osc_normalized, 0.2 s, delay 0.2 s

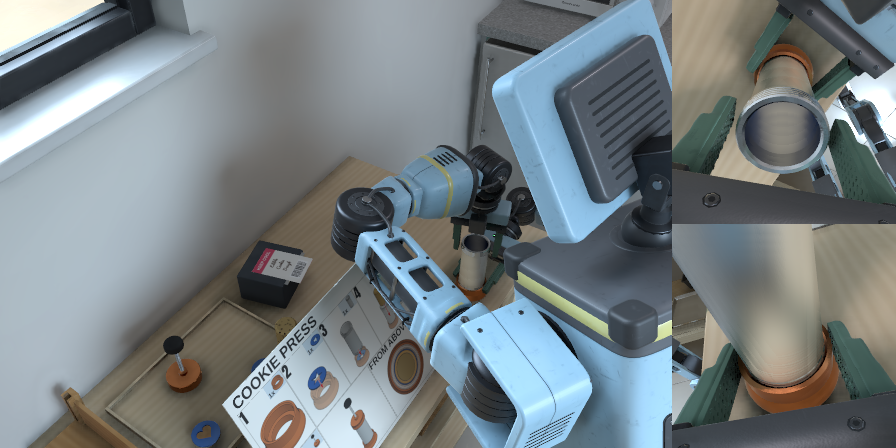R 448 -8 27, -36 84 -40, 92 40 0, 64. L 447 -6 132, 1 0 -100, -69 -72 0, 70. Base. Camera -350 642 1130, 68 -28 -68, -43 -90 -5

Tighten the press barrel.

[0.000, 0.000, 0.000, 0.000, 0.000, 0.000, 0.01, -0.002, 0.001, 0.003, 0.000, 0.001, 0.674, -0.28, 0.000, 0.000, 0.000]
